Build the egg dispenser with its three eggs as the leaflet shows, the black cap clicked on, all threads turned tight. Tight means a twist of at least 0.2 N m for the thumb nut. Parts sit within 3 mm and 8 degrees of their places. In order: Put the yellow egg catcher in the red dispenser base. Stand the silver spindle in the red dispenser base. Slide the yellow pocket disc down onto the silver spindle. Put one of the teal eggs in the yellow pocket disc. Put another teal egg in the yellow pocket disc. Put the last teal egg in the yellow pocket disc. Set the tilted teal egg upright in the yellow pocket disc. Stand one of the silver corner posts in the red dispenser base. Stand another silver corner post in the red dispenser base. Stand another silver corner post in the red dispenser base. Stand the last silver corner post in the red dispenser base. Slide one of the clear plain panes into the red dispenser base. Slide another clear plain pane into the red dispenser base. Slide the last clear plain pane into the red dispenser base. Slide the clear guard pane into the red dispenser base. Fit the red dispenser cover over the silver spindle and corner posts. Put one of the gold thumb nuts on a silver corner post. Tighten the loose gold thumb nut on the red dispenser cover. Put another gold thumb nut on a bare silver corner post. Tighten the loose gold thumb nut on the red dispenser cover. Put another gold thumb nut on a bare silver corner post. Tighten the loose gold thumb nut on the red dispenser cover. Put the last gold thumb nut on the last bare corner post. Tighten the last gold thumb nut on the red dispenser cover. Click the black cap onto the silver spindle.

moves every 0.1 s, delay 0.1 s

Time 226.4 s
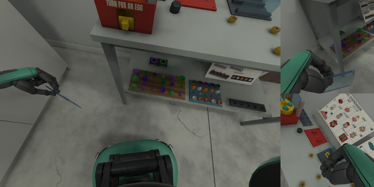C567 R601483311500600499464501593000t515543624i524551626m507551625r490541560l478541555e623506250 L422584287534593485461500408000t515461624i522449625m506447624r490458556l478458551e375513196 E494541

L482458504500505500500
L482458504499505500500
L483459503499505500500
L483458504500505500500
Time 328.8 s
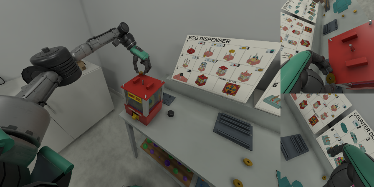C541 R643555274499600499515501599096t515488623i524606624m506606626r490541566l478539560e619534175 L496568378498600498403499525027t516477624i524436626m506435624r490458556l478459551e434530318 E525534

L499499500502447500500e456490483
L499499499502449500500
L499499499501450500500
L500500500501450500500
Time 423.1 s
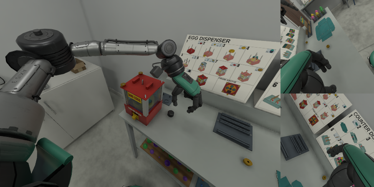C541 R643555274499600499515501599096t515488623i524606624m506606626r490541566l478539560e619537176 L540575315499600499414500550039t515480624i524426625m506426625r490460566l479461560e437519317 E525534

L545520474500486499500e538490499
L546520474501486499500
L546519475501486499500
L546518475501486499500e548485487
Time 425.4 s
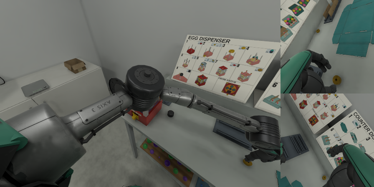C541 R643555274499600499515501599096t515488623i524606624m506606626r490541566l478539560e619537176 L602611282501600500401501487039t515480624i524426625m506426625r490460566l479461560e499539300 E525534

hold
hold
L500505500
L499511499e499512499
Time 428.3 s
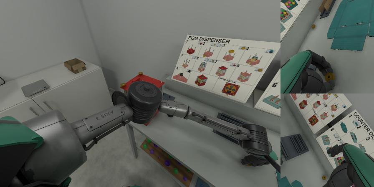C541 R643555274499600499515501599096t515488623i524606624m506606626r490541566l478539560e619537176 L602621282500600500401500487017t515469624i524438625m505437625r491460560l479460554e498550298 E525534

L499490501500499500500e496501503
L496480504500497500500r499499498l500499498e492503507
L485475513500489500500e482508514
L474474524500481500500e472512518
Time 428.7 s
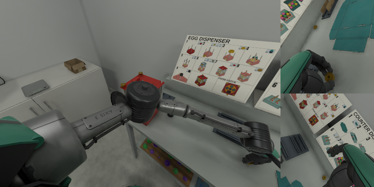C541 R643555274499600499515501599096t515488623i524606624m506606626r490541566l478539560e619537176 L601618282500600500401500486017t515469624i524438625m505437625r491460558l479460553e496551300 E525534

L467474532500476500500r500498499l500499499e469506520
L465473535500474500500e471496520
L464473535500473500500e474490519
L464473535500473501500e476488516
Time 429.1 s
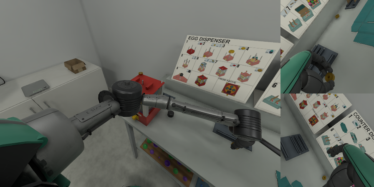C541 R643555274499600499515501599096t515488623i524606624m506606626r490541566l478539560e619537176 L590607293500600500409500459016t515469624i524439625m505437625r490459556l478459551e484553308 E525534

L464473535500473501500e477487513
L464472535500473501500e479487511
L464472535500473501500e480487510
L464473535500474501500e481488509
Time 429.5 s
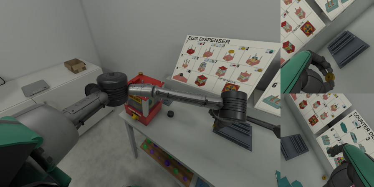C541 R643555274499600499515501599096t515488623i524606624m506606626r490541566l478539560e619537176 L573594309501600500435501424016t515469624i524439625m505437625r490458556l478458551e473548314 E525534

L464473536500474501500e482482508
L464473535500473501500e483480507
L464472535500473501500
L464472535500473501500
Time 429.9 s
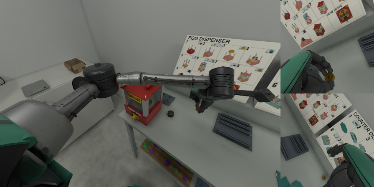C541 R643555274499600499515501599096t515488623i524606624m506606626r490541566l478539560e619537176 L557583324502600500469501405016t515469624i524439625m505437625r490458556l478458551e465541317 E525534

L464472535500473501500
L463473535500473501500e486480503
L463473536500473501500e486467502
L464472535500473501500e488459499
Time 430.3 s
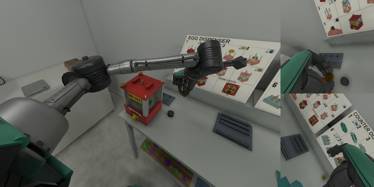C541 R643555274499600499515501599096t515488623i524606624m506606626r490541566l478539560e619537176 L541571338501600501507500400016t515469624i524439625m505437625r490458556l478458551e458536319 E525534

L466473533500474501500e490461497
L468476531500477501500e491464495
L475487524500482500500e494476496
L483495517500487500500e496481496
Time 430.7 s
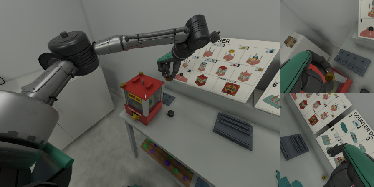C541 R643555274499600499515502599096t515488623i524606624m506606626r490541566l478539560e619537176 L527561352500600500543500410016t515469624i524439625m505437625r490458556l478458551e453520318 E525534

L491508508e499491498
Re500500500 L497511503500498500500e500492498
L500510500
hold
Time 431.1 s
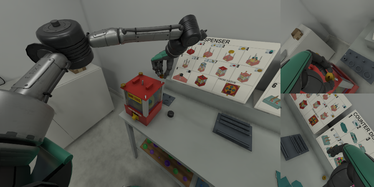C541 R643555274499600499515501599096t515488623i524606624m506606626r490541566l478539560e619537176 L522562356501600500554500416016t515469624i524439625m505437625r490458556l478458551e452515317 E525534

hold
hold
L500503500501500500500
L500507500502501500500
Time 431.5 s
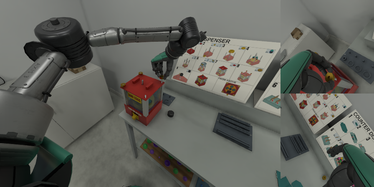C541 R643555274499600499515501599096t515488623i524606624m506606626r490541566l478539560e619537176 L522563356501600500554500416016t515469624i524439625m505437625r490458556l478458551e452514317 E525534

L500509500
L499507500
L499504500
hold
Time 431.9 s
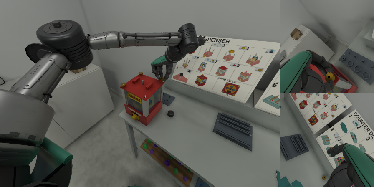C541 R643555274499600499515501599096t515488623i524606624m506606626r490541566l478539560e619537176 L522566356501600502553501415016t515469624i524439625m505437625r490458556l478458551e452516317 E525534

L500500500
hold
L500500500
L500503500
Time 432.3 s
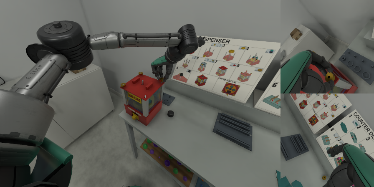C541 R643555274499600499515501599096t515488623i524606624m506606626r490541566l478539560e619537176 L522567357501600502553501415016t515469624i524439625m505437625r490458556l478458551e452516317 E525534

L500505500
hold
Lt504473490r500499499
hold
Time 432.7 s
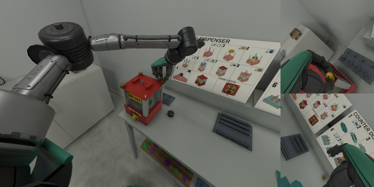C541 R643555274499600499515501599096t515488623i524606624m506606626r490541566l478539560e619537176 L522568357501600502553501415016t515470624i524439625m505438625r490457556l478458551e452517317 E525534

hold
L499500500500523500500t503477492i497512496m500511496
L500500500500546501500t503480493i497511496m501509496e457499500
L500500500500556501500t502482494i498510497m501508497
L500500500500557501500t501483495i499509497m501507497e451506495
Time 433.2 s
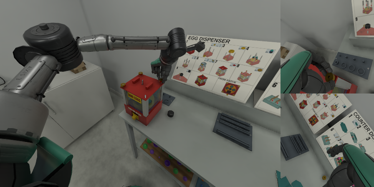C541 R643555274499600499515501599096t515488623i524606624m506606626r490541566l478539560e619537176 L522568357500600502524502403017t516470624i523438625m506438625r490457556l478458551e443516317 E525534

L501500500500558500500t500484495
L501500500500557500500m500506497
L501500500500554500500t500484496i498508498m500506498
L501500500500550500500t500485496e488512498
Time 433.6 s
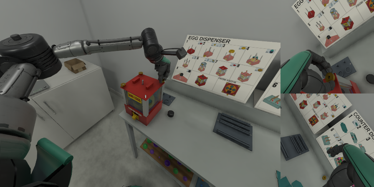C541 R643555274499600499515501599096t515488623i524606624m506606626r490541566l478539560e619537176 L523568356500600501436501423018t516471624i524439625m507438625r490457556l478458551e426521315 E525534

L502500500500548500500i499507498m500505498
L502500500500548499500
L502500500500549500500e518522508
L502501499500552500500
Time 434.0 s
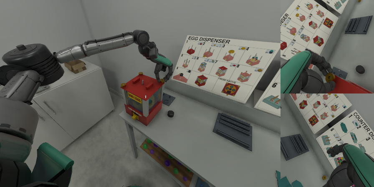C541 R643555274499600499515501599096t515488623i524606624m506606626r490541566l478539560e619537176 L523568357500600502401501483018t516471625i524439625m507438625r490457556l478458551e424527315 E525534

L502501499499556501500
L502500499499557501500
L502501498499558501500t500490497i499504498m500503499e563498505
L502501498500558501500t500498500i500501500m500501500
